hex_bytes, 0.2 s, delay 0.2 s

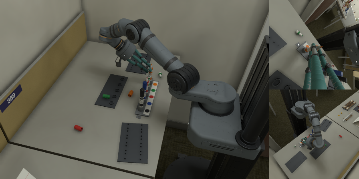R 104 843 1129, 76 65 -8, 65 -76 -4, 24. Base. Camera 1705, 2 66 75, 100 -3 0

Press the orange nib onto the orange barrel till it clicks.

7FB7BF835800800800E4B800800800
